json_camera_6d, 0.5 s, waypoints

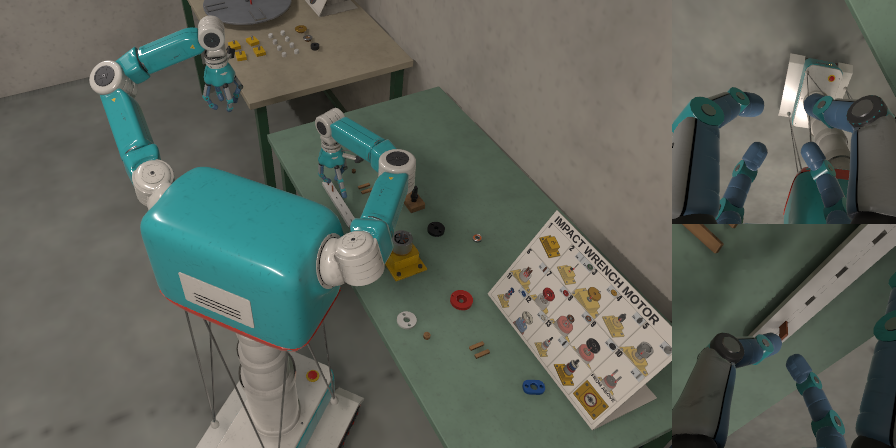R -10 -141 1852, 2 68 73, -92 30 -25, 10, tips 0 -12 123, 92 0 112, 0 12 123, -96 0 109. L -314 -344 1691, 3 68 73, 87 -38 32, 43, tips 0 28 123, 28 0 123, 0 -28 123, -29 0 123. Base. Camera 1329, -2 -68 -73
{"right": {"position": [-0.010, -0.141, 1.852], "rotation": [0.392, 0.668, -0.633, -0.920, 0.299, -0.254], "gripper": 0.010, "thumb": [0.000, -0.012, 0.123], "index": [0.092, 0.000, 0.112], "middle": [0.000, 0.012, 0.123], "ring": [-0.096, 0.000, 0.109]}, "left": {"position": [-0.314, -0.344, 1.691], "rotation": [-0.493, -0.627, 0.603, 0.870, -0.375, 0.320], "gripper": 0.043, "thumb": [0.000, 0.028, 0.123], "index": [0.028, 0.000, 0.123], "middle": [0.000, -0.028, 0.123], "ring": [-0.029, 0.000, 0.123]}, "base": [0.000, 0.000, 0.000]}

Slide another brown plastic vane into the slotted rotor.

{"right": {"position": [-0.010, -0.137, 1.859], "rotation": [0.392, 0.671, -0.629, -0.920, 0.300, -0.254], "gripper": 0.010, "thumb": [0.000, -0.011, 0.123], "index": [0.094, 0.000, 0.110], "middle": [0.000, 0.011, 0.123], "ring": [-0.096, 0.000, 0.109]}, "left": {"position": [-0.314, -0.344, 1.691], "rotation": [-0.493, -0.629, 0.601, 0.870, -0.371, 0.325], "gripper": 0.044, "thumb": [0.000, 0.029, 0.123], "index": [0.029, 0.000, 0.123], "middle": [0.000, -0.029, 0.123], "ring": [-0.029, 0.000, 0.124]}, "base": [0.000, 0.000, -0.001]}
